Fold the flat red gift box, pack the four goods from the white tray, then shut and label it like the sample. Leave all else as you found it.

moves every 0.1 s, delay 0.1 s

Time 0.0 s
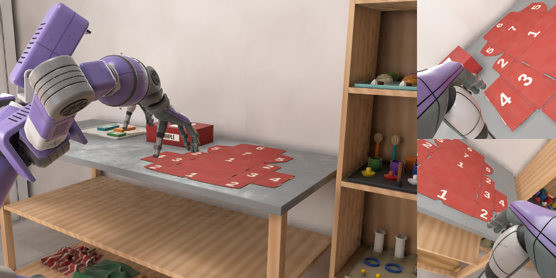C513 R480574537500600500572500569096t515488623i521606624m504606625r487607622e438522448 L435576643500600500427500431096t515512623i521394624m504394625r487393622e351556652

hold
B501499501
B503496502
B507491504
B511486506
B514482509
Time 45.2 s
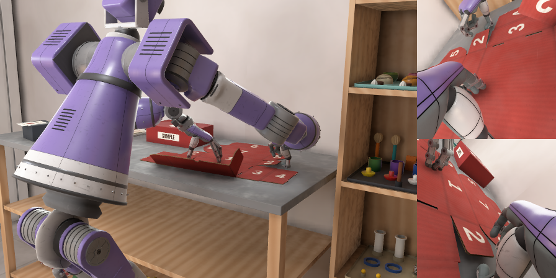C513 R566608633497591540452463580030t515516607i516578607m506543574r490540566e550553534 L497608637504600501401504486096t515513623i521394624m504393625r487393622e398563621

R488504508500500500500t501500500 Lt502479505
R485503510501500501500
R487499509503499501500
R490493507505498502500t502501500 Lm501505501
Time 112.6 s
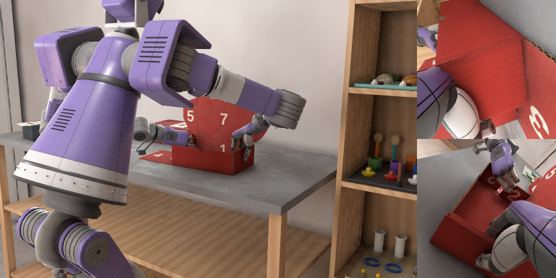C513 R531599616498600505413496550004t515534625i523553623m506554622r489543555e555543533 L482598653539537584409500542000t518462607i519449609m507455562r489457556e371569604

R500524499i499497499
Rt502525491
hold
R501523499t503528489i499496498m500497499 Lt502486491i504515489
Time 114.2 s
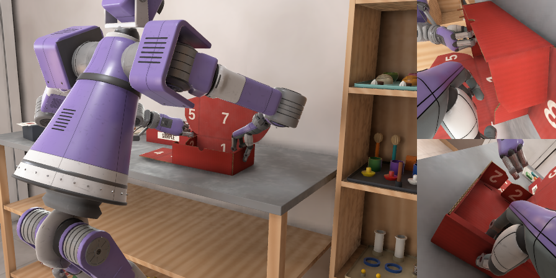C513 R531599616498600504414496550004t515535624i522553623m505554622r489543555e556542533 L477587651538547580410501543030t516485608i516424608m506456571r490459564e365559609

L491499507483501507500t500498499
L491501507483501507500m500500501
L490500508483501507500
L490500508482501507500
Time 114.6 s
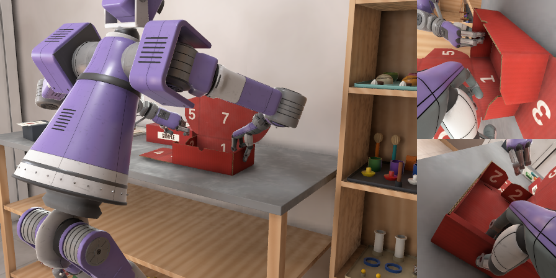C513 R531599616498600504414496550004t515535624i522553623m505554622r489543555e556542533 L472587652534568565410503544029t516483607i516422607m506457574r490460566e363545618

L490501508482501507500
L491502508482501507500
L491502508482501507500
L491502507482501507500
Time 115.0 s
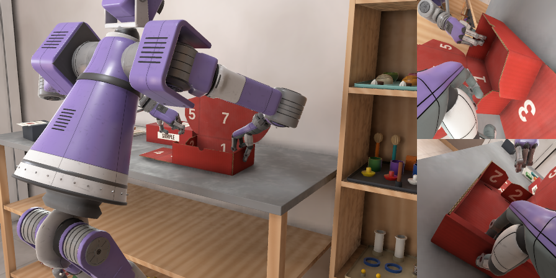C513 R531599616498600504414496550004t515535624i522553623m505554622r489543554e556542533 L467587655527586544410505544029t516483607i516422607m506456574r490460566e364538621

L491501507483500507500
L491502508483500507500
L491503509483501507500
L492505509483501507500
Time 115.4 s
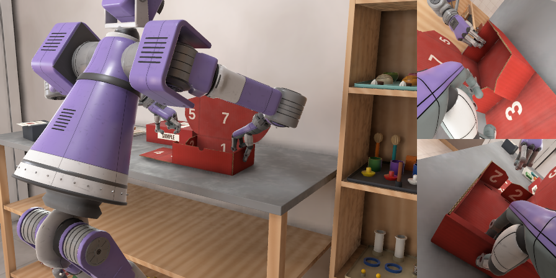C513 R531599616498600504414496550004t515535624i522553623m505554622r489543554e556542533 L462588657518596520410508543029t516483607i516422607m506456574r490460566e368538624

L492506509483500507500
L490509510484500506500
L484521514490497503500
L477535519496493499500
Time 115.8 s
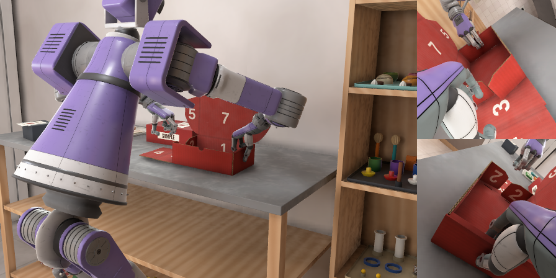C513 R531599616498600504414496550004t515535624i522553623m505554622r489543554e556542533 L457591659511599497409511541029t516483607i516422607m506456574r490460566e375540627

L475541521499491497500e492510493
L477541520499491498500e496510494
L487527513500494499500
hold
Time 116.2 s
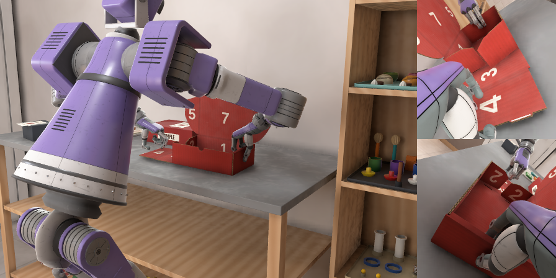C513 R531599616498600504414496550004t515535624i522553623m505554622r489543554e556543533 L446608667514599495405515529029t516483607i516422607m506456574r490460566e374545624

hold
L501501501
hold
hold
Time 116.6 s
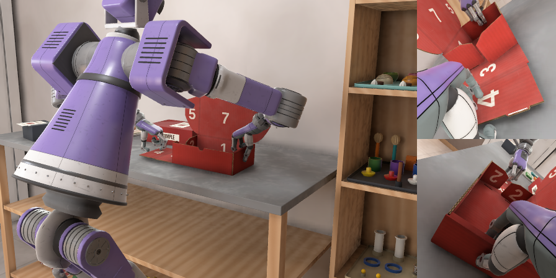C513 R531599616498600504414496550004t515535624i522553623m505554622r489543554e556543533 L446608667515599496405515528029t516483607i516422607m506456574r490460566e374545624

L501501501
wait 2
R499516500496501500500 L512492490498498495500
R498517501495501498500 L524484479496495489500
R498517500495500499500 L528481476496494487500
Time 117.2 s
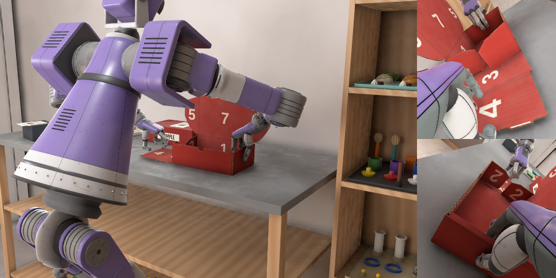C513 R531599616500600503414498551004t515535624i522553623m505554622r489543554e556542533 L450605664520598495406521526029t516483607i516422607m506456574r490460566e373545623

L528482476496494487500
L530485475497494489500
R499516500498501502500 L531489475497495490500e495502496
L534494474498496492500
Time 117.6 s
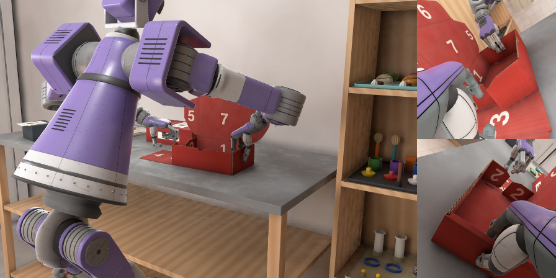C513 R531599617502600502414501550004t515535624i522553623m505553621r489543554e555542534 L463598652538592494409538516029t516483607i516422607m506456574r490460566e367546620

L536499475499496496500
L541502479500498500500
L543502484500500504500
L538502478500500506500
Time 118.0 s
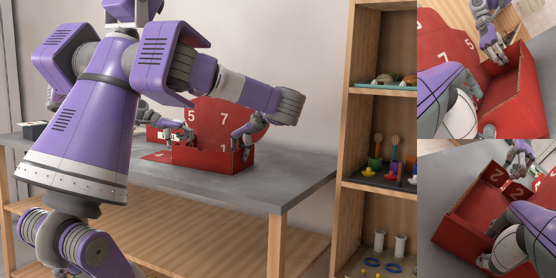C513 R531599617502600502414501551004t515534624i522553623m505553621r489543554e556542534 L480597642542591495410542512029t516483607i516422607m506456574r490460566e371549621

L527502472501500507500e519491512
L515502468501500506500
L506502470501500505500
L501502482t501501500
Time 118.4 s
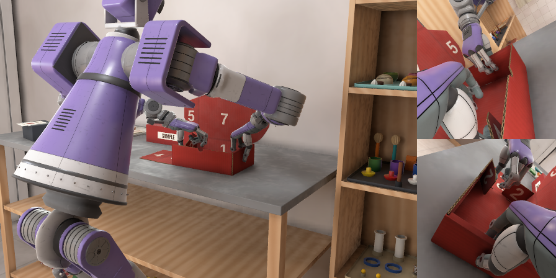C513 R531599617502600502414500551004t515534624i522553623m505553621r489543554e555542534 L490597629533594496407533513029t515483607i516422607m506456574r490460566e380547626

L500501499
L496501521498499497500
L489500540498500494500
L478500544499500494500
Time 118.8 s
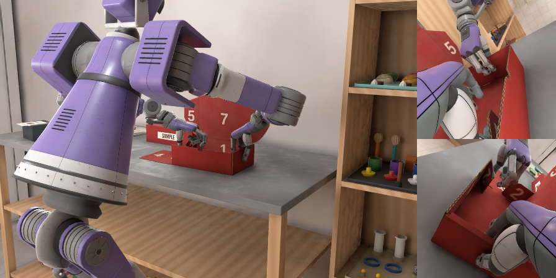C513 R531599617502600502414500551004t515535624i522553623m505553621r489543554e555542534 L488597632534594495407535512030t516484607i516422607m506456574r490460566e379546626

L469500539499501496500
L465501534500503501500
L463502532502505505500
L463503531502506508500
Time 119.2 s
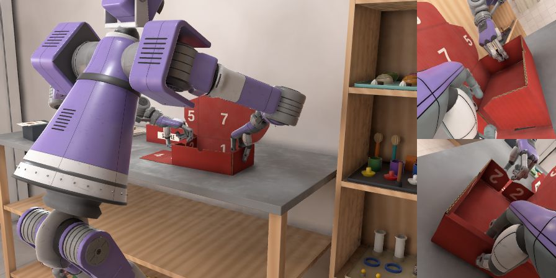C513 R531599617502600502414500551004t515534624i522553623m505553621r489543554e555542534 L474597647537593494408537515030t516484607i516422607m506456574r490460566e373546623

L462506531502506509500e497489504
L465512531502506509500e502492505
L467519531502505509500
L470524529502505509500
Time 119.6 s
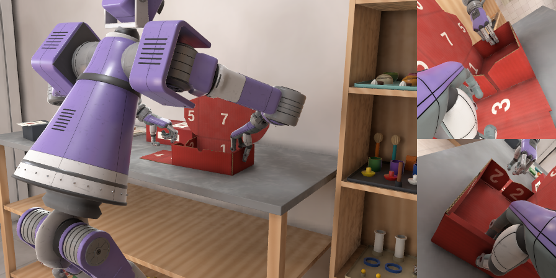C513 R531599617502600502414500551004t515534624i522553623m505553621r489543554e555542534 L457600660524597494406525525030t516484607i516422607m506456574r490460566e371543624

L472525528502504508500
L484517517501502505500
hold
R500516499
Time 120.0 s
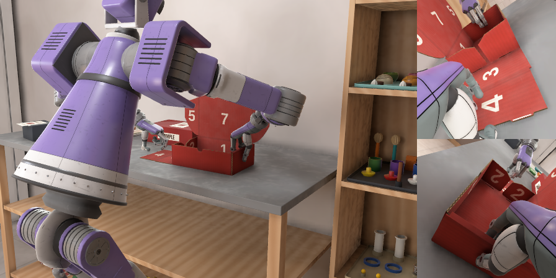C513 R531599617502600502414500551004t515535624i522553623m505554621r489543554e555542534 L446608668516599495406517529030t516484607i516422607m506456574r490460566e376545625

L501501501500500501500
L501503502
L502508504500501501500
L503512505
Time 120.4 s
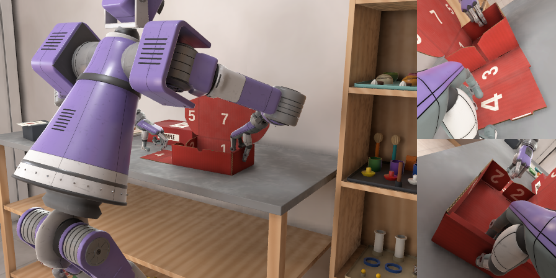C513 R531599617502600502414500551004t515535624i522553623m505554621r489543554e555542534 L446609669515599495406516530030t516484607i516422607m506456574r490460566e376545625

L505509503500501500500
L506504500
L507503498t499499500
L508502497
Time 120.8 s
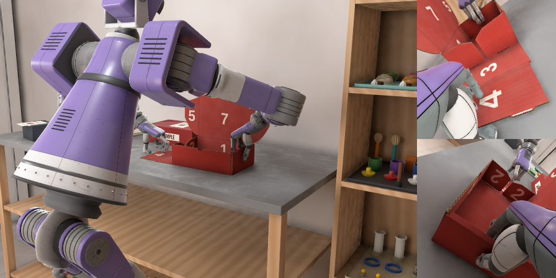C513 R531599617502600502414500551004t515535624i522553623m505554621r489543554e555542534 L448611669514599495406515531030t516484607i516422607m506456574r490460566e379546626

L507502497
L505501499500500500500
L504499499501500501500
L504497499502500503500
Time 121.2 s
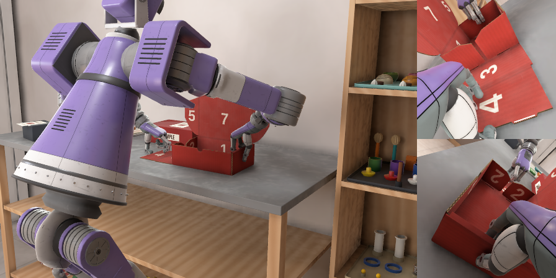C513 R531599617502600502414500551004t515535624i522553623m505554621r489543554e555542534 L449611668514599496406514531030t515484607i516422607m506456574r490460566e379547626

L505493499503500505500t501499499
L506489499504500508500
L508486497505500510500
L511485495507500512500t502498498e501483507
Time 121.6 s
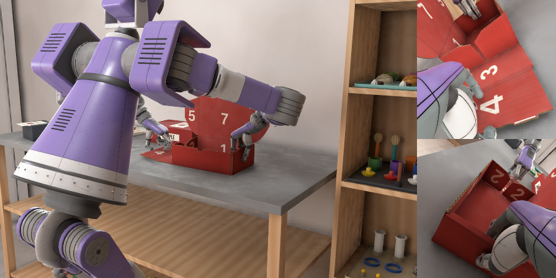C513 R531599617502600502414500551004t515535624i522553623m505554621r489543554e555542534 L450607668504600501405503532031t515485608i516422607m506456574r490460566e378544627

L514486493508500513500t502497498
L515486492507500513500
L511492494504500508500
L507498497t502496498
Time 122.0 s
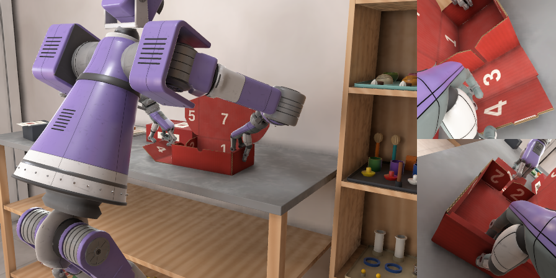C513 R531599617502600502414500551004t515535624i522553623m505554621r489543554e555542534 L453600666486598512407482531030t516485607i516422607m506456574r490460566e379537630

hold
hold
hold
L497507503498500496500
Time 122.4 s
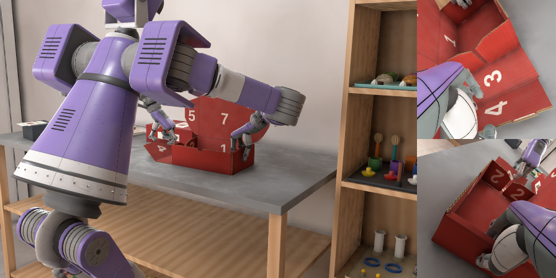C513 R531599617502600502414500551004t515535624i522553623m505554621r489543554e555542534 L453600666485598513407481531029t516483607i516422607m506456574r490460566e380537630

L490510508496500492500
L486511510494499491500
L486510511494499491500
L490513508495500491500t499502500
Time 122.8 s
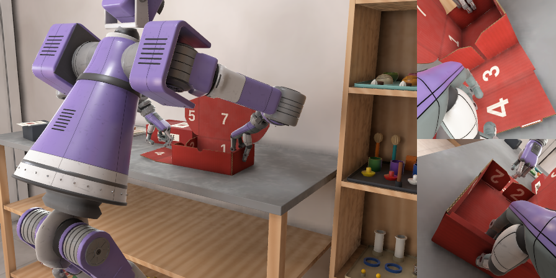C513 R531599617502600502414500551004t515535624i522553623m505554622r489543554e555542534 L449603668495600506405494532027t517481606i516422607m506456574r490460566e377539628

L495515505495500491500t499503501
L498516503495500491500
L500515502495500491500
L504509500494500490500
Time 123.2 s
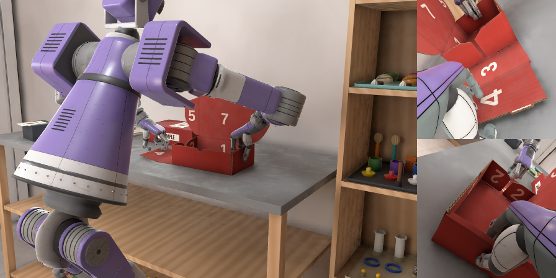C513 R531599617502600502414500551004t515535624i522553623m505554621r489543554e555542534 L447609670510599499406510532029t517483607i516422607m506456574r490460566e377543626

L509503497494500491500
L514501493496500494500
L517498491
L512491494499500497500e497496501
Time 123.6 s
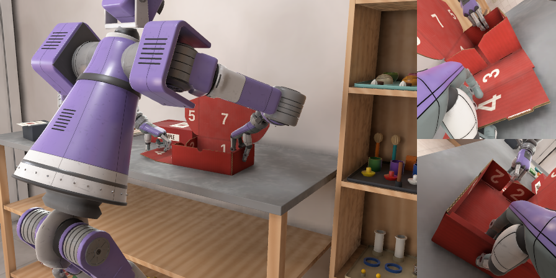C513 R531599617502600502414500551004t515535624i522553623m505554621r489543554e555542534 L451610667521597493408523531029t516484607i516422607m506456574r490460566e379548625

L506482498498500495500
L508471497498500495500
L513463494498500496500t499500500
L521461490
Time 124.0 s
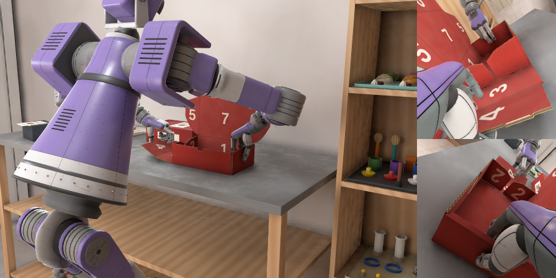C513 R531599617501600502414500551004t515535624i522553623m505554621r489543554e555542534 L455600664528596491409529530030t516484607i516422607m506456574r490460566e376545625

L526464486
L529471483500500502500e504488506
L527478485501500504500e508488508
L503489501503501508500
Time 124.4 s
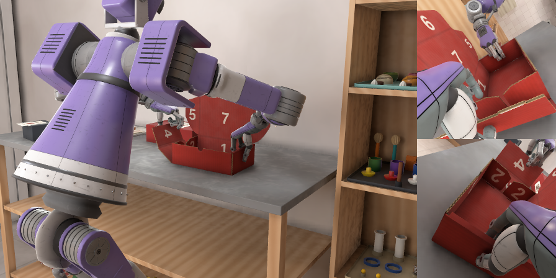C513 R531599617501600502414500551004t515535624i522553623m505554621r489543554e555542534 L466584658527596491409528530030t515484607i516422607m506456574r490460566e376540627

L477497516504502513500
L463500526505501514500t501499500
L462502526505500513500
L477502516
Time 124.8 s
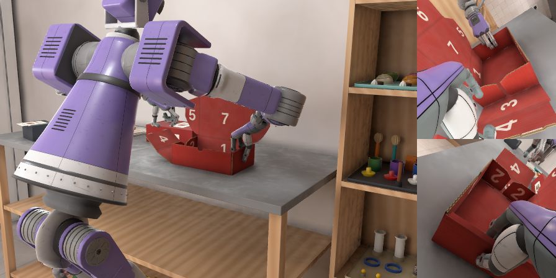C513 R531599617501600502414500551004t515535624i522553623m505554621r489543554e555542534 L455583664509600497406510533029t516483607i516422607m506456574r490460566e376535629

L492501507501500503500
hold
L502502502t500501500
hold
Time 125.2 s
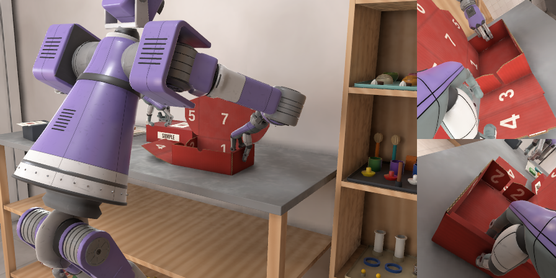C513 R531599617502600502414500551004t515535624i522553623m505554621r489543554e555542534 L451583667504600499406505533029t516483607i516422607m506456574r490460566e374533629

Li500500501
Lt500502504i500497506m500500504
Lt503509512i501488515m499497522
Lt500518516i502478516m499475542
Lt498524512i504477510m500451544
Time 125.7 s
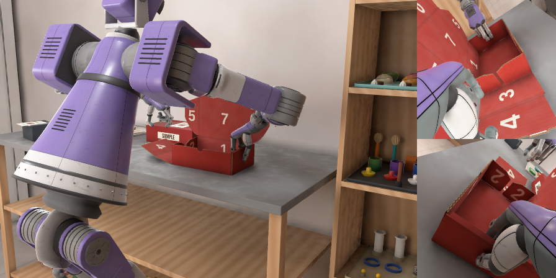C513 R531599617502600502414500551004t515535624i522553623m505554621r489543554e555542534 L451583667504600499406505533034t517486612i516418615m506457581r490460566e375533629

Lt499518505i506488503m501442529
Lt499511500i505495500m501460511
Lt499504499i504499500m501480501
hold
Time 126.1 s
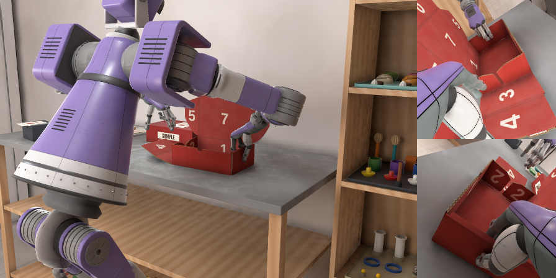C513 R531599617502600502414500551004t515535624i522553623m505554621r489543554e555542534 L451583667504600499406505533096t516510624i522398625m506400626r490460566e375533629

hold
L498502505496501493500t500501500
L496505508493502485500
L495513507493502483500
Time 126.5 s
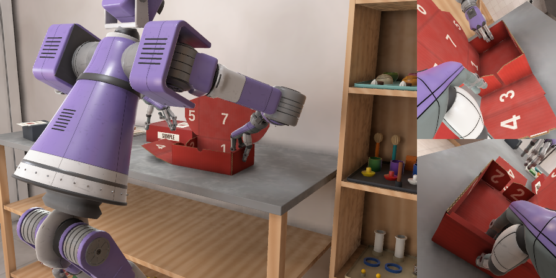C513 R531599617502600502414500551004t515535624i522553623m505554621r489543554e555542534 L451583667509600497406509533096t515512623i524394624m506394625r490460566e375534629

L497520503493502483500
L500522501493503483500e507517497
L501520500493503484500e511518497
L504516498493502484500e513520497
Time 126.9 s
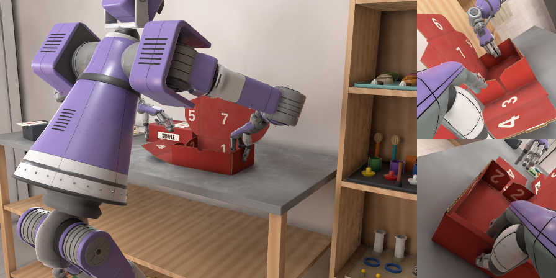C513 R531599617502600502414500551004t515535624i522553623m505554621r489543554e555542534 L450590668534593486414537534096t515512623i524394624m506394625r490460566e376541627

L507512496493502484500
L510503494493502485500
L512496492493502487500e512517495
L515490492496501492500e505513495
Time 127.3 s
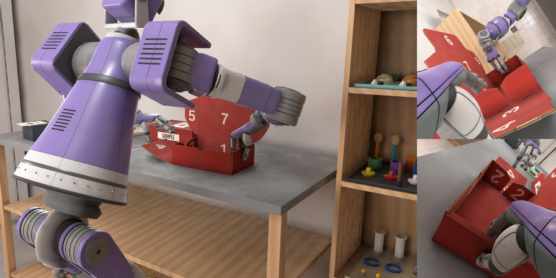C513 R531599617502600502414500551004t515535624i522553623m505554621r489543554e555542534 L453593665556579476427561532096t515512623i524394624m506394625r490460566e382550625

L517487491e497506496
L519490489499502500500t501496501e498504498
L519494490e501503499
L521496490500501500500t500498501e501503499
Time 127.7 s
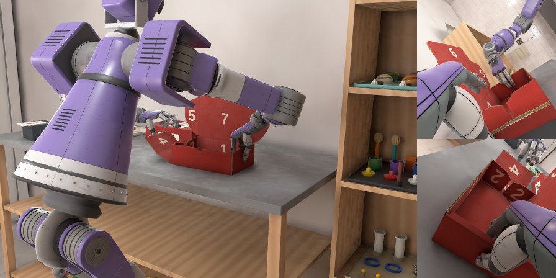C513 R531599617502600502414500551004t515535624i522553623m505554621r489543554e555542534 L460588661561574472432567531096t515513623i524394624m506394625r490460566e382553624

L523494488e501501499
L524486487
L526476486
L530476483
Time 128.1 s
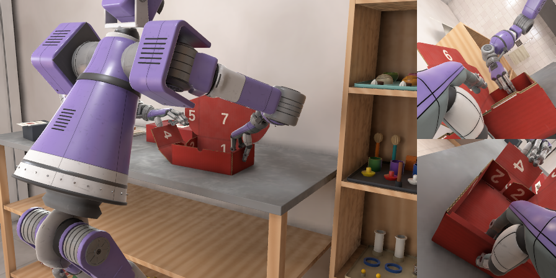C513 R531599617502600502414500551004t515535624i522553623m505554621r489543554e555542534 L469584655560574471433567532096t515512623i524394624m506394625r490460566e383554623

L534481481
L536489480
L533496482t501497501e512502503
L521499489
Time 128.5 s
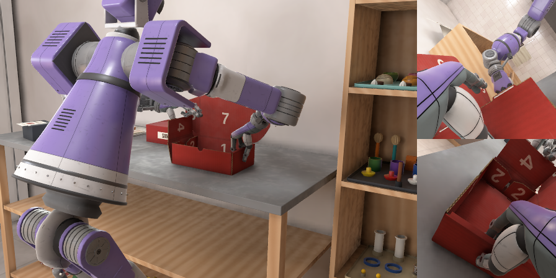C513 R531599617501600502414500551004t515535624i522553623m505554621r489543554e555542534 L484575647560575471433567532096t514514622i524394624m506394625r490460566e385554624

L508500498r499500500
Lt502492503
Lt502491503
L498503503t501490503i500503501m500502500
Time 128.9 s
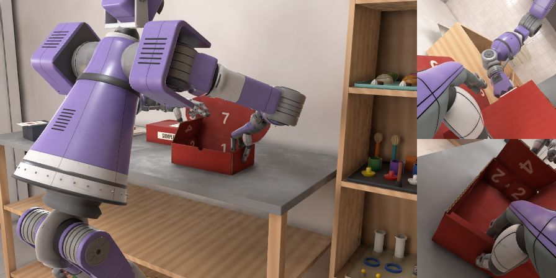C513 R531599617501600502414500551004t515535624i522553623m505554621r489543554e555542534 L489574644560575472432566532096t515517621i524394624m506394625r490460566e387553625

L478506516499499499500t501487504i500508501m500508500
L456507530499497500500t500485503i500511501m500512500
L444504538499492500500t500495501i500512500m500512500e467490494
L444498536500488500500t500501500i500511500m500512500r501500500e462486491
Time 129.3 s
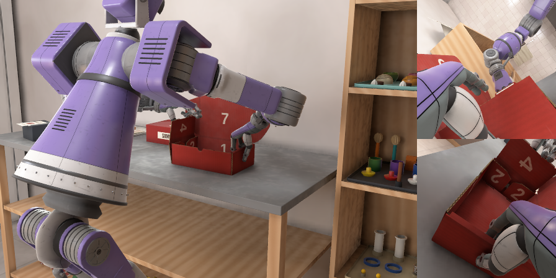C513 R531599617501600502414500551004t515535624i522553623m505554621r489543554e555542534 L478575650561575473432567530089t515506625i524402626m506401625r489460566e382553624

L444493534500485500500i500511500m500511500
L447491529500485500500t500488501i500503500m500504499r500500499e463491483
L466494518500490500500t500498500m500501500r500501500e477497488
Lt500495499i500502500m500502500
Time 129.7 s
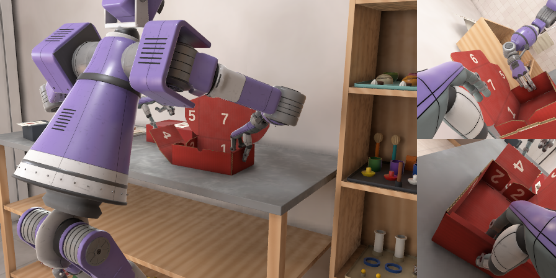C513 R531599617502600502414500551004t515535624i522553623m505554621r489543554e555542534 L453572664566574486427567515075t515504625i524415626m506414625r490460566e365547618

Lt500495499
Lt500491499m500503500
Lt500495501i500502500m500503500r500499500
Lt501479499i499512499m500512498r500499498
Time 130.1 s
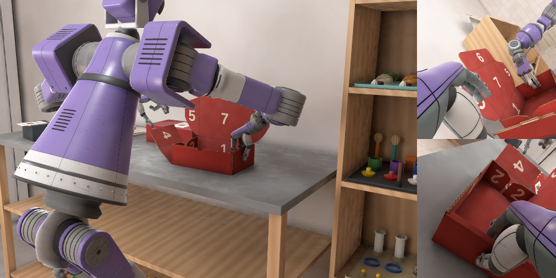C513 R531599617502600502414500551004t515535624i522553623m505554621r489543554e556542534 L451572665566574488427567513064t515495625i524416626m506416625r490460566e364547617

L500503502t500498500i500500499m501500500r500499500
L498508504t500500499i500497500m500497500
L496512505t499507499
L495513505
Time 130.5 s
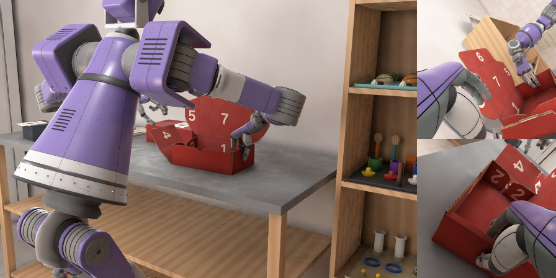C513 R531599617502600502414500551004t515535624i522553623m505554621r489543554e555542534 L450573666566574488427567513053t515487625i523419625m507419625r490459566e364548617

L495513505
L495514506
L495513505
L495513505
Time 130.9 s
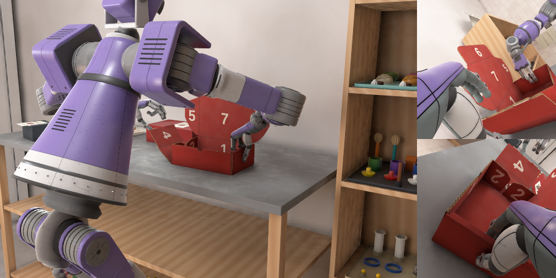C513 R531599617502600502414500551004t515535624i522553623m505554621r489543554e555542534 L447578667566574488427567513059t515490624i524416626m506417625r490459566e365550617

L495513505
L495513506
L495513506
L495513505
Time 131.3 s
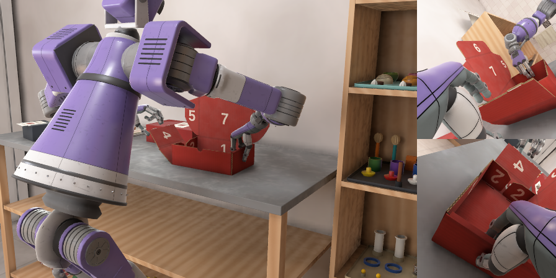C513 R531599617502600502414500551004t515535624i522553623m505554621r489543554e555542534 L444584669566574488427567513059t515490624i524416626m506417625r490459566e367552617

L495513505
L495513506
L500511502
L516506492500503500500
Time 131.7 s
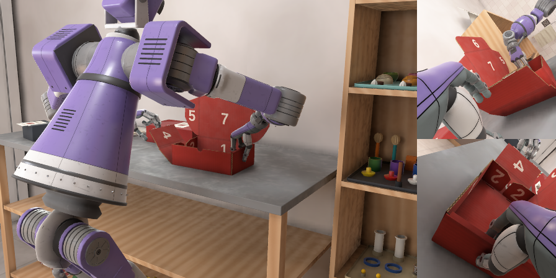C513 R531599617502600502414500551004t515535624i522553623m505554621r489543554e555542534 L442589671566574488427567513059t515490624i524416626m506417625r490459566e370554617

L530502483499506499500e507504501
L537500479499506499500t500500501e508504501
L536499479499506499500e508506500
L535500479499506499500e511508500
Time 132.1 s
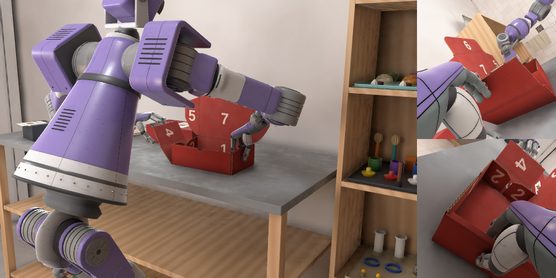C513 R531599617502600502414500551004t515535624i522553623m505554621r489543554e555542534 L452590664566573483429568518059t515490624i524416626m506417625r490459566e373556617

L536498478500507499500e515508502
L538491478500511499500e521504506
L537488478500514500500e525501510
L530491482500511501500e522500509
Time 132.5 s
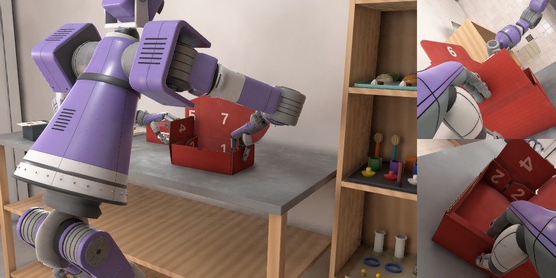C513 R531599617502600502414500551004t515535624i522553623m505554621r489543554e555542534 L468588654564572475433569526058t515490625i523417626m506416625r490459566e379559619

L522497487501507503500e515499505
L518505490503504506500i501497500e510498504
L516510492505501510500i501496500
L513511494507500513500
